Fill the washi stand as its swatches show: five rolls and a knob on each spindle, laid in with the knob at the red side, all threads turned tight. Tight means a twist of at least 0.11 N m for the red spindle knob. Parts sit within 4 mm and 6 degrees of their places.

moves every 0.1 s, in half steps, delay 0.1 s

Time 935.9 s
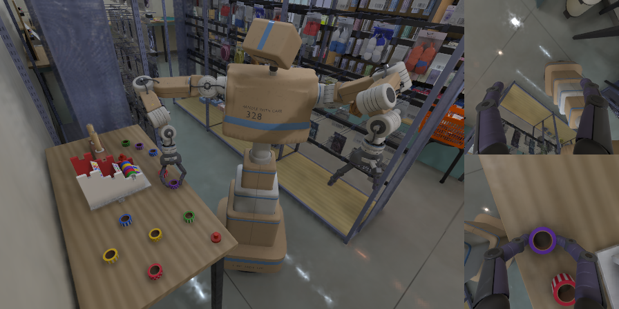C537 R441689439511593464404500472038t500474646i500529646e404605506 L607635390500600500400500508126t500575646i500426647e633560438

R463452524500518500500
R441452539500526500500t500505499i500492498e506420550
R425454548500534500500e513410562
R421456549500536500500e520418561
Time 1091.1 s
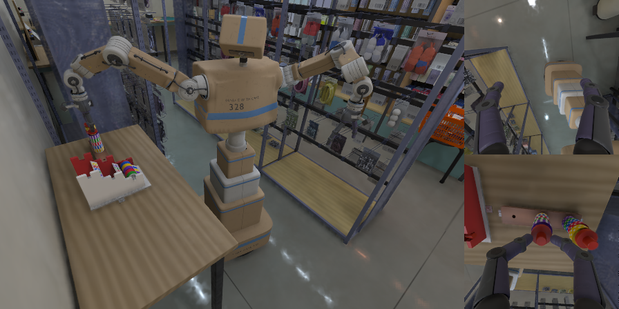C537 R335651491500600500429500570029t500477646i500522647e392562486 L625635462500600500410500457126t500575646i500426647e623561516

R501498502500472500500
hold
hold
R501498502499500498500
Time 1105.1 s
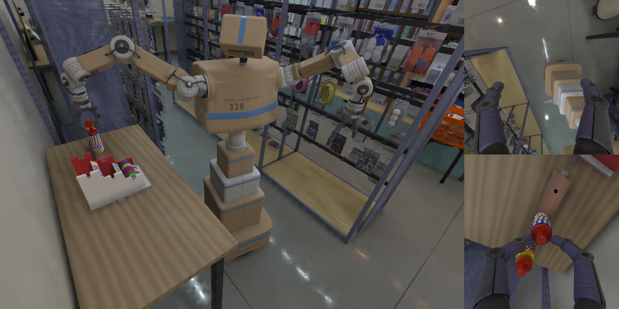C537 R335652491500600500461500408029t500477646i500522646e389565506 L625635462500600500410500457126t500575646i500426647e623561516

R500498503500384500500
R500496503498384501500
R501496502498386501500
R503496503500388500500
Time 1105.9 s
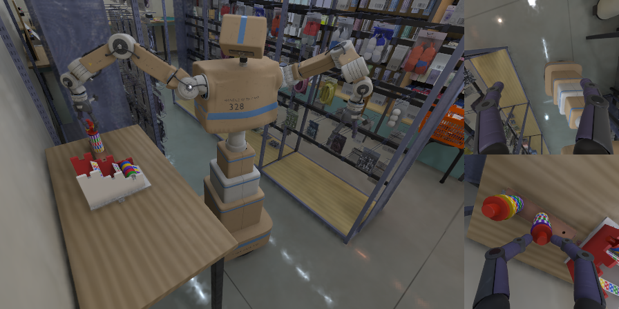C537 R335652491500600501595500469029t500477646i500522646e392559499 L625635462500600500410500457126t500575646i500426647e623561516

R503498503497384500500
R503498503497388500500
R500498503500388500500
R500496503500386500500
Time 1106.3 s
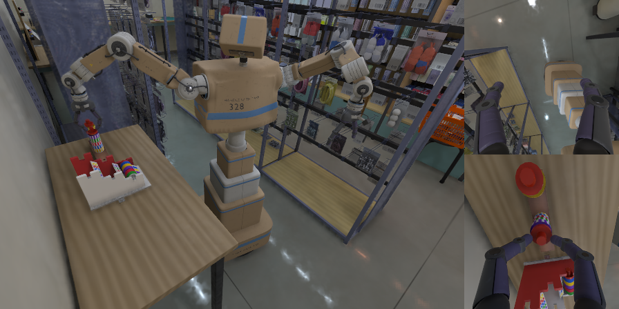C537 R335652491500600500587500550029t500477646i500522646e393558495 L625635462500600500410500457126t500575646i500426647e623561516

R500496503500384500500
R501496502497384500500
R501498502497388500500
R501498504500388500500
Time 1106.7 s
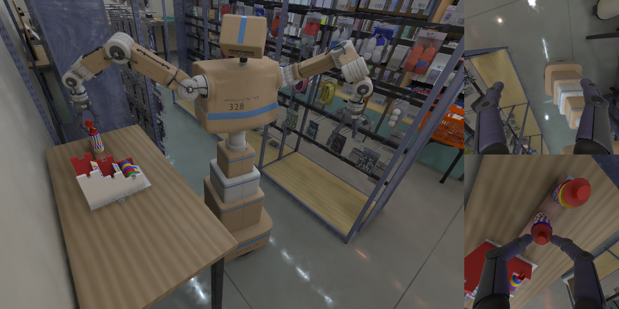C537 R335652490500600500521500598029t500477646i500522646e393559490 L625635462500600500410500457126t500575646i500426647e623561516

R501498504500388500500
R501498502500392500500
R501498502498414501500
R500498503499446498500
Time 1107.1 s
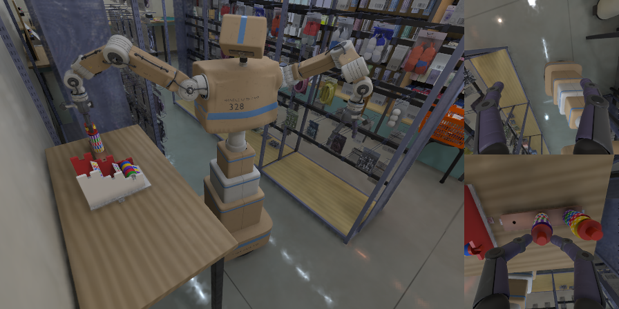C537 R335652490499600501445499584029t500477646i500522646e392561486 L625635462500600500410500457126t500575646i500426647e623561516

R501498504499474498500
hold
hold
R501496502500500500500
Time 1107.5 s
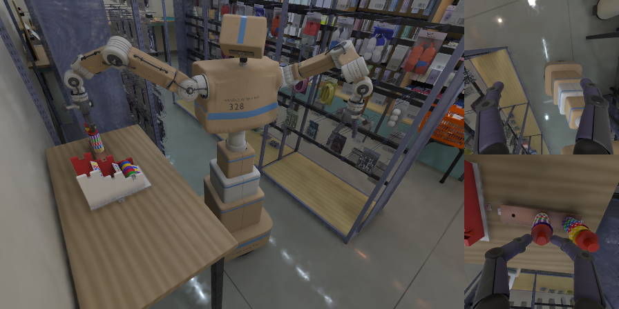C537 R335652491500600500432500573029t500477646i500522646e392562485 L625635462500600500410500457126t500575646i500426647e623561516

Rt500504500i500496500
R500498503
R500500503t500504500i500496500
Rt500504500i500496500
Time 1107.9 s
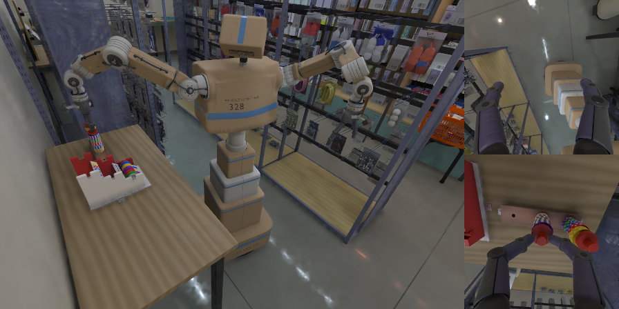C537 R335652490500600500431500573023t500480646i500519646e392562485 L625635462500600500410500457126t500575646i500426647e623561516

R501500504t500504500i500496500
R501500504t500504500i500496500
R501502502500504500500t500504500i500496500
R501504502500516500500t500503499i500495498
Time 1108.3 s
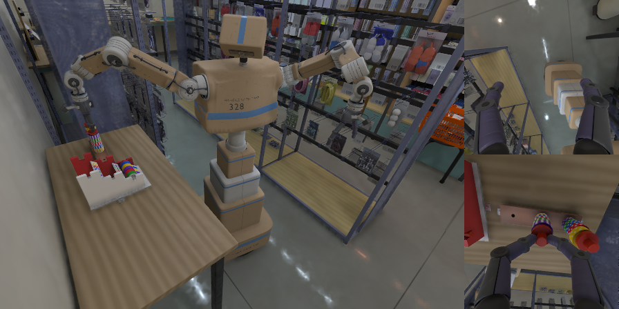C537 R335652491500600500432500573015t500484646i500516646e392563485 L625635462500600500410500457126t500575646i500426647e623561516

R500508503500536500500t500510496i500483493
R500508503498568501500t500518491i500473486
R500508503500598500500t500519491i500471485
R501506502500610500500t500519491
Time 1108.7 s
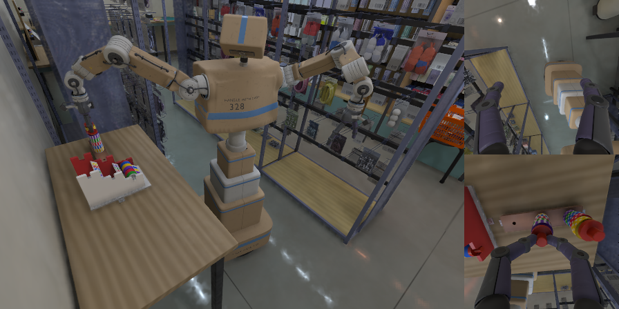C537 R335653491499600500461500592012t500486645i500514645e392562487 L625635462500600500410500457126t500575646i500426647e623560516

R501506502500614500500
R501506502500616500500
R501506502500614500500
R501506502502612499500
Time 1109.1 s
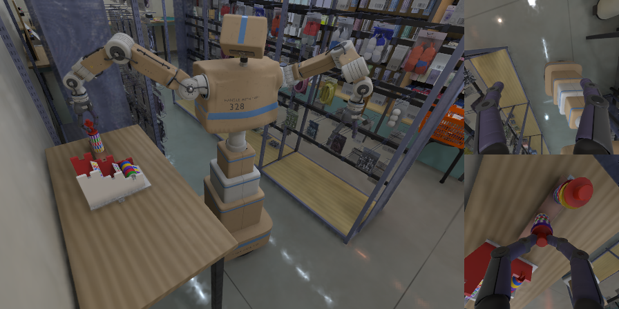C537 R335653491499600500540500592012t500486645i500514645e393560491 L625635462500600500410500457126t500575646i500426647e623560516

R501506502502614499500
R501506502500614500500
R503506503500616500500
R501506502500614500500
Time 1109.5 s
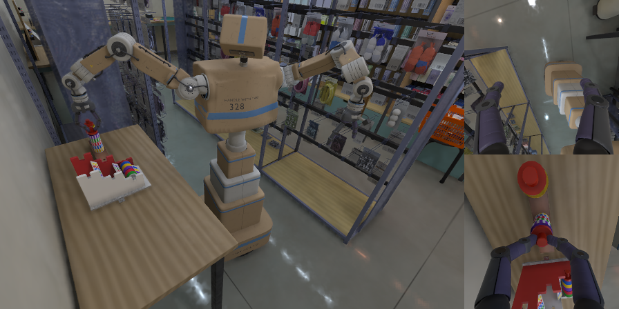C537 R335653491499600500594500534012t500486645i500514645e393559495 L625635462500600500410500457126t500575646i500426647e623560516

R501506502500614500500
R501506502499612498500
R501506502499614498500
R501506502502612499500
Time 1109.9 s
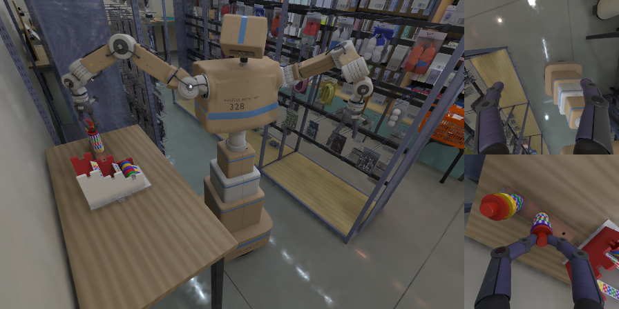C537 R335653491500600500593500463012t500486645i500514645e392560500 L625635462500600500410500457126t500575646i500426647e623560516

R501506502502610499500
R501512502500584500500
R501516502499564498500
R501518502499568498500
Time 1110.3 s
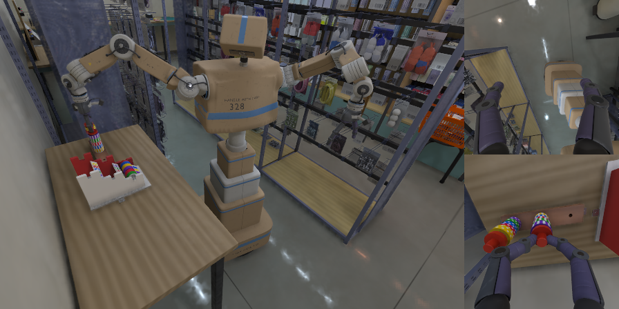C537 R335653491499600500541500409012t500486645i500514645e391562503 L625635462500600500410500457126t500575646i500426647e623560516

R501518502499586498500
R500518500500596497500
R500518500500600497500
R500518500502600499500
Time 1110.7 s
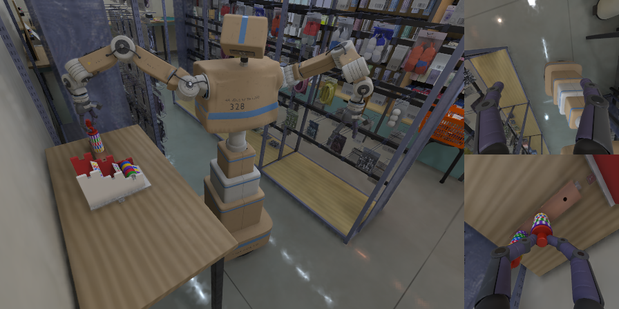C537 R335653491500600500480500402012t500486644i500514645e389565506 L625635462500600500410500457126t500575646i500426647e623560516

R500518500500600500500
R500516500499600498500
R498516501499600498500
R500516500499602498500
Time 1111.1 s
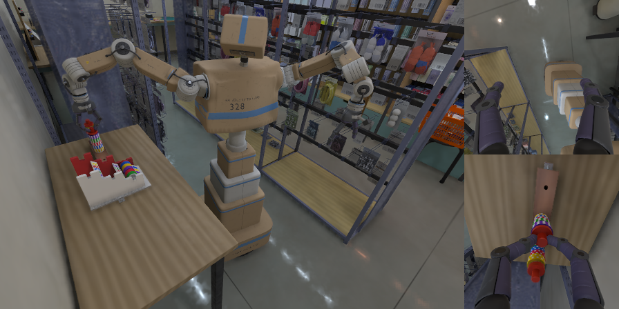C537 R335653491500600500421499439011t500486644i500514645e387569508 L625635462500600500410500457126t500575646i500426647e623560516

R500516500500598500500
R498516501502578499500
R498516501500554497500
R498516501499528498500
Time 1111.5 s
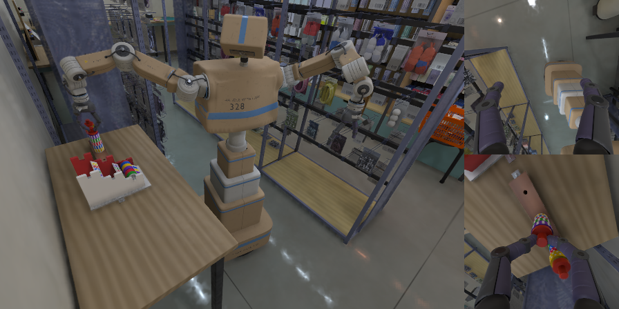C537 R335653491500600500400500495011t500486644i500514645e386573509 L625635462500600500410500457126t500575646i500426647e623560516

R500516503500512500500
hold
hold
R498506501t500514494i500478490e502496499
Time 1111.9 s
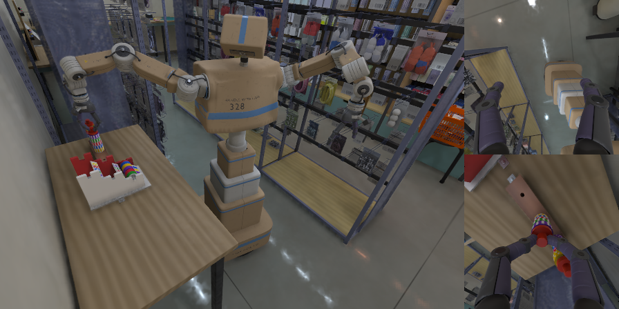C537 R335653491499600500400499503011t500487644i500514645e385574510 L625635462500600500410500457126t500575646i500426647e623560516

R498498501t500505498i500492497e505488496
R498496501t500499500i500501500e505488496
R501494502500498500500t500497500i500503500e503492497
R503492503500484500500t500496500i500504500e504494499
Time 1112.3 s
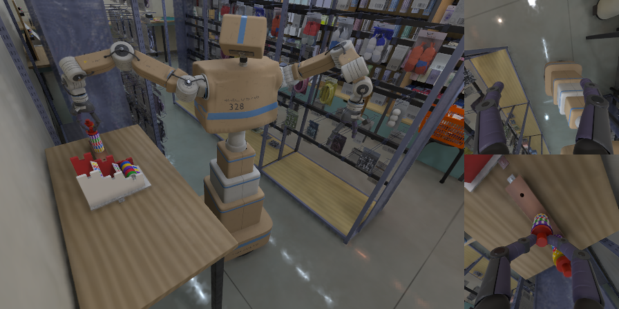C537 R335653490500600500400500503015t500485645i500516645e386572509 L625635462500600500409500457126t500575646i500426647e623560516

R503490503498464501500e505486496
R501492504500432500500e506486495
R501496504500404500500t500498501i500502501
R501498502499388498500t500497501i500503501
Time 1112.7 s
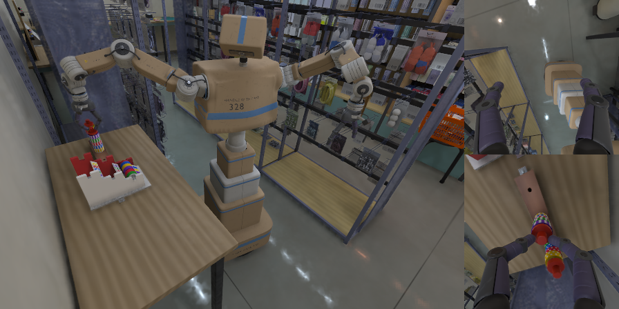C537 R335652491500600500405500468021t500481645i500519645e387569508 L625635462500600500410500457126t500575646i500426647e623561516

R500498503500386500500t500497501
R500496503498386501500
R501496502498386501500t500498500
R503496503500386500500
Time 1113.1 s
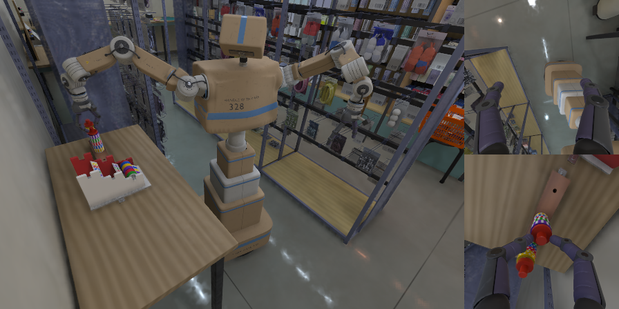C537 R335652491500600500459500409027t500478646i500521646e389566506 L625635462500600500410500457126t500575646i500426647e623561516

R501498504500386500500t500499500i500501500
R500498503500386500500
R500498503500388500500
R501498502500388500500
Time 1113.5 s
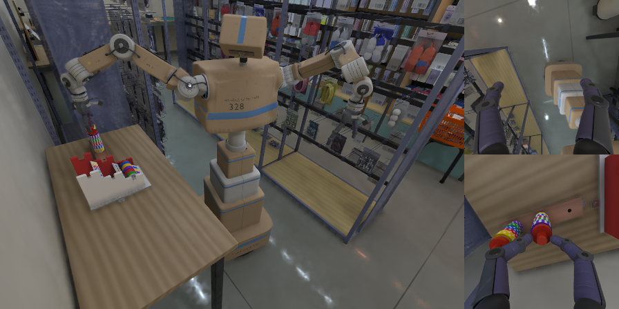C537 R335652491500600500540500408029t500477646i500522646e391562503 L625635462500600500410500457126t500575646i500426647e623561516

R501496502499388498500
R503496503499386498500
R501498504498388501500
R500498503498388501500
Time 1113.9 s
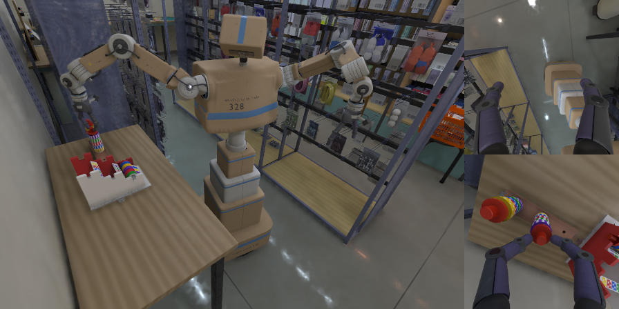C537 R335652490501600501594499466029t500477646i500522646e392559499 L625635462500600500410500457126t500575646i500426647e623560516

R500496503500386500500
R501498502500386500500
R503498503498388501500
R501496504498388501500
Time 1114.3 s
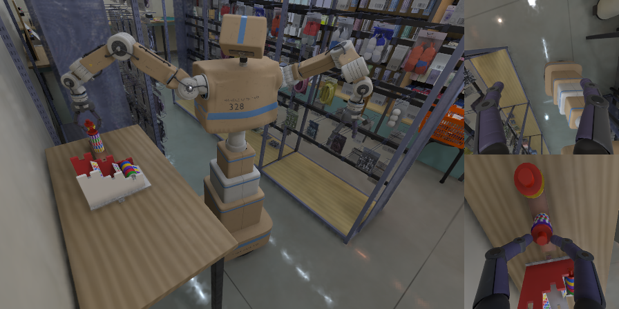C537 R335652490500600501588500547029t500477646i500522646e393558495 L625635462500600500410500457126t500575646i500426647e623561516

R501496504500392500500
R500498503500416500500
R501500502499446498500e497508484
R500498503499474498500
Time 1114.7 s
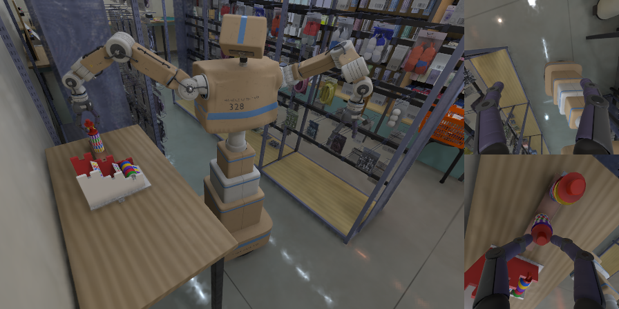C537 R335652491500600501539500592029t500477646i500522646e393558492 L625635462500600500410500457126t500575646i500426647e623561516

hold
hold
hold
R503498503t500504500i500496500
R503500503
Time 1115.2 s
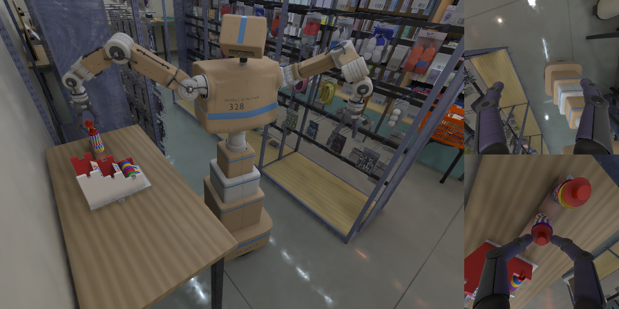C537 R335652491500600500532500595029t500477646i500522646e393559490 L625635462500600500410500457126t500575646i500426647e623561516

R500500503498500501500t500504500i500496500
R500500503t500504500i500496500
R501500502t500504500i500496500
R503500503t500504500i500496500
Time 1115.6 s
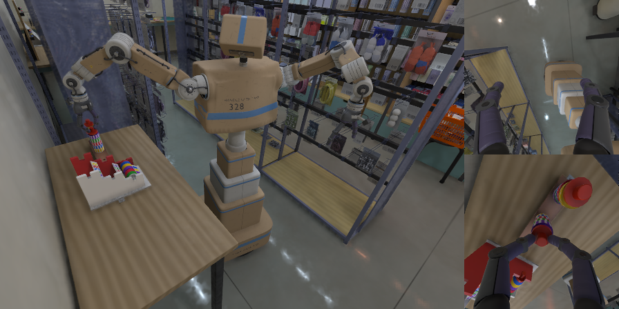C537 R335653491500600500532500595019t500482646i500518646e393559491 L625635462500600500410500457126t500575646i500426647e623561516

R503504503t500501500i500496500
R501510502500504500500t500499500i500495500
R501518502500516500500t500507497i500490496
R501524502500536500500t500516494i500480491
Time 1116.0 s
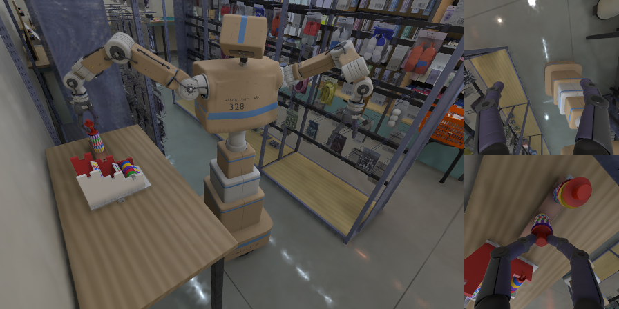C537 R335653491499600500533500594016t500483646i500515646e393559491 L625635462500600500410500457126t500575646i500426647e623560516

R501524502499568498500t500522490i500471485
R501522502500590497500t500520491i500472486
R501522502500580497500
R500522500500556497500
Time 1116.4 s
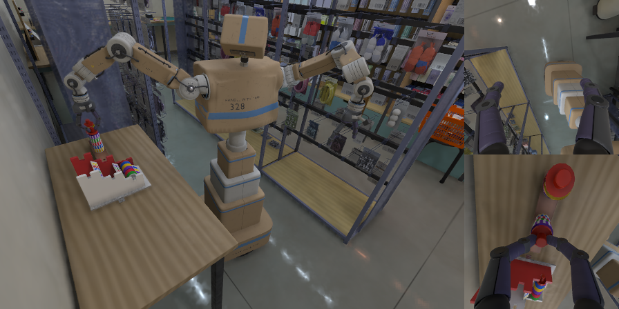C537 R335653491499600499569502572012t500485644i500513645e393559493 L625635462500600500410500457126t500575646i500426647e623560516

R501522502503532497500
R501522502503512497500
hold
hold
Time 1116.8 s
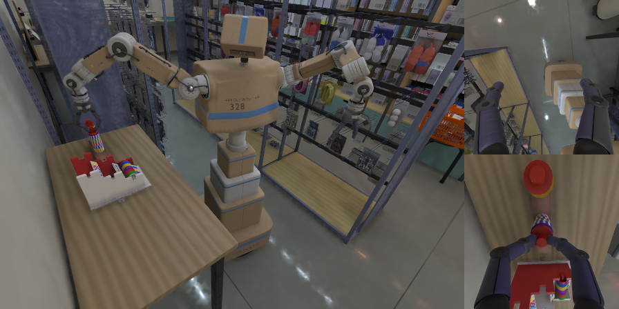C537 R335653491498600500585501552012t500485644i500514645e393559494 L625635462500600500410500457126t500575646i500426647e623560516

R501522502500518497500
R501522502500540497500
R501522502500572497500
R501522502500598497500
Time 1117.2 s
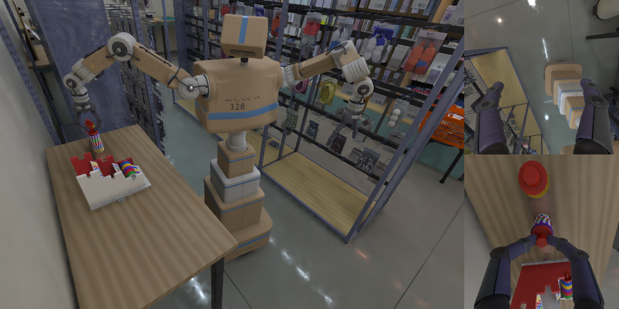C537 R335653491498600500591502541012t500485644i500514645e393559495 L625635462500600500410500457126t500575646i500426647e623560516

R501522502500612497500
R501522502502614496500
R501522502502616496500
R501522502500612497500
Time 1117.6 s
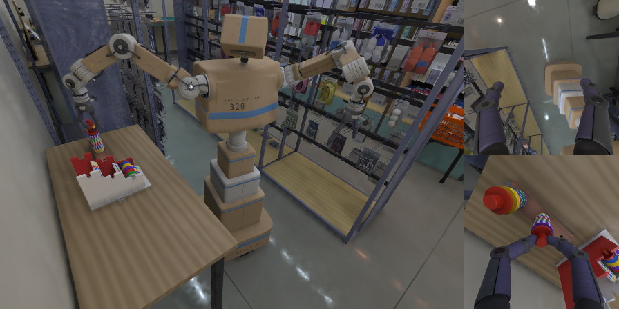C537 R335653491499600500595501468012t500485644i500514645e392560499 L625635462500600500410500457126t500575646i500426647e623560516

R501522502500586497500
R501522502500558497500
R501522502500532497500
hold
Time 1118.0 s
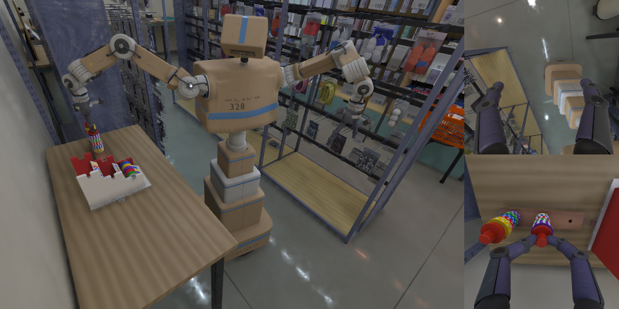C537 R335653491499600500559501419012t500486644i500514644e391562502 L625635462500600500410500457126t500575646i500426647e623560516

hold
R500506500t500515495i500479491
R500490500500500497500t500505499i500492498
R500478500502496496500t500499500i500501500
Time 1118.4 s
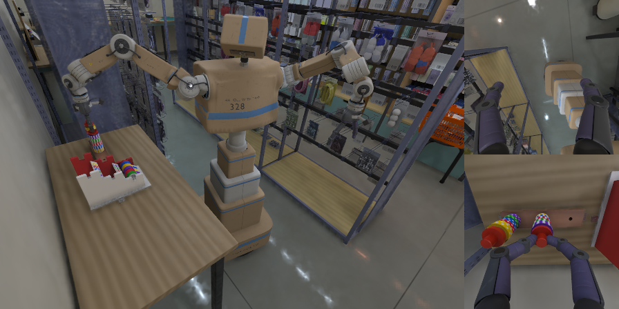C537 R335653491499600500555501416012t500486644i500514645e391562502 L625635462500600500410500457126t500575646i500426647e623560516

R503470500503490495500t500497499i500503499
R504476499505482493500t500496499i500504499
R506484498508474491500t500482500i500519500
R503492495511470488500t500478501i500523501
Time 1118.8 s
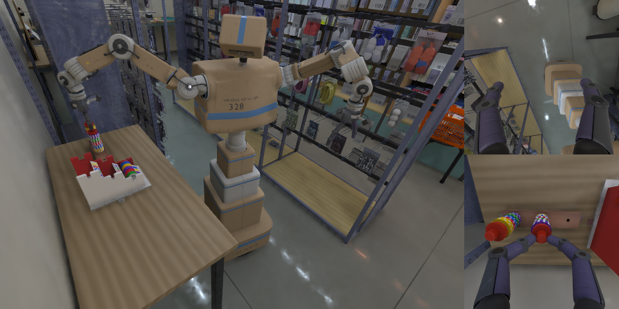C537 R335649490503600503561501421018t500482644i500517645e392560499 L625635462500600500409500457126t500575646i500426647e623561516

R502494496512468487500t500483501i500518501
R502494496512466487500
R503494495512466490500
R505494493514466491500
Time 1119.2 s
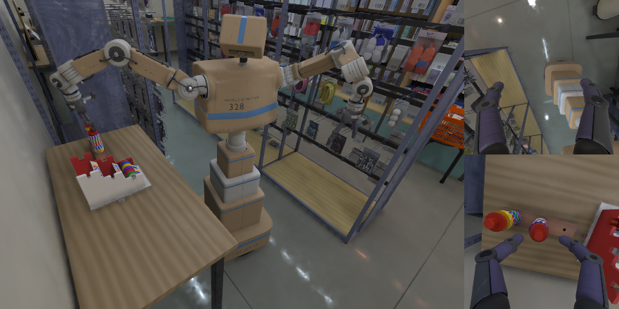C537 R336648489510599513578500437061t500461646i500538646e390563489 L625635462500600500410500457126t500575646i500426647e623560516

R506494495514466491500
R506494495515468493500t500499500
R505496496516468494500
R506496495516466494500
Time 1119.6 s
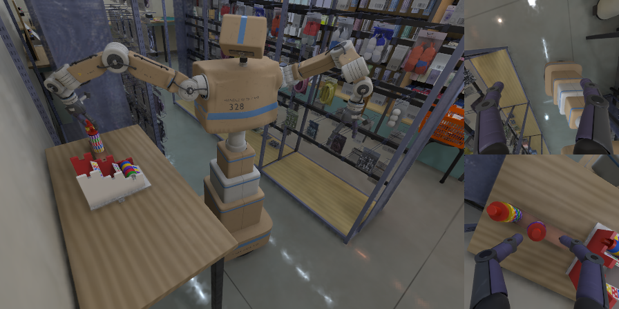C537 R337647487512596526591500458063t500460646i500539646e391565480 L625635462500600500410500457126t500575646i500426647e623560516

R505498493516466494500
R505502493516468497500
R506508495516468497500
R507510496516466497500
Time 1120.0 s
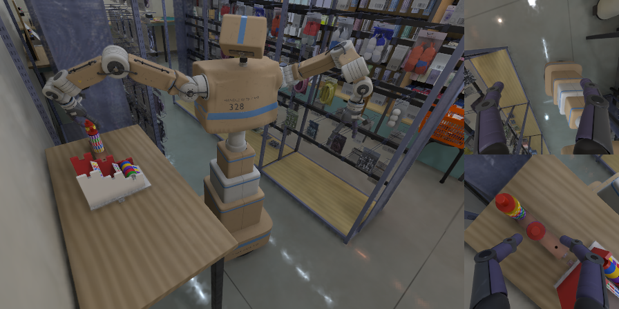C537 R337647486507591540598501481063t500459646i500539646e394567470 L625635462500600500410500457126t500575646i500426647e623560516

R507514496517466499500
R508514494517466501500
R508514494515468503500
R509514495515468503500
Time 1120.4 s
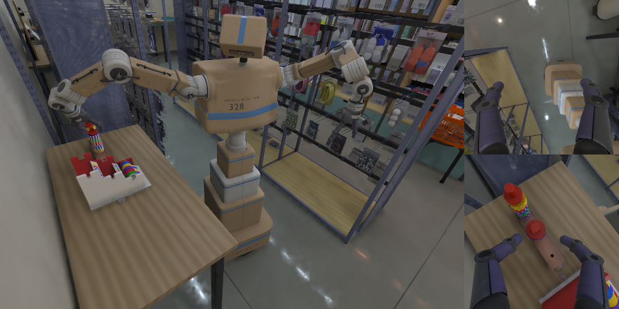C537 R338650485497585552600500506063t500459646i500539646e399568461 L625635462500600500410500457126t500575646i500426647e623560516

R507516496517466504500
R507524496515468506500e534518453
R507536496515468506500e531526456
R507544496515468506500
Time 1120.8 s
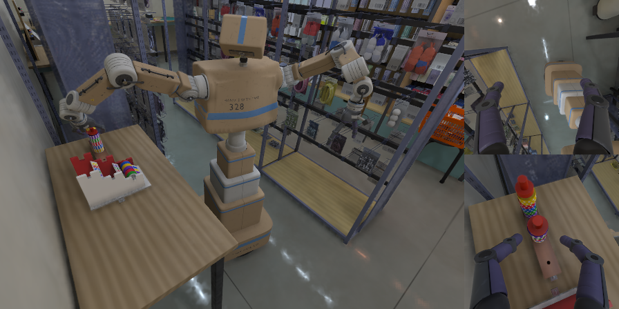C537 R339655483481579559596501529063t500459646i500539646e406570452 L625635462500600500410500457126t500575646i500426647e623560516

R507544496512472505500
R507540499510478505500
R504530502505486503500
R503518503503492503500
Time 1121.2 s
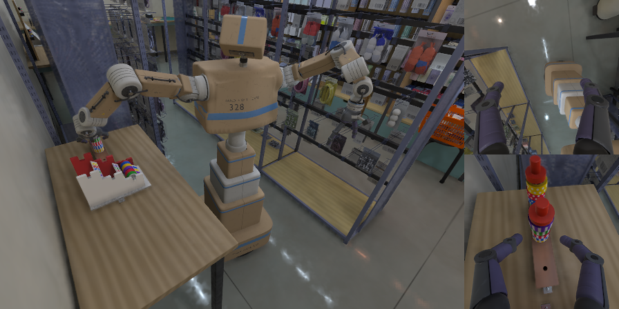C537 R340664482466571561588500548063t500459646i500539646e409576445 L625635462500600500409500457126t500575646i500426647e623561516

R501506502
R501500502
hold
hold
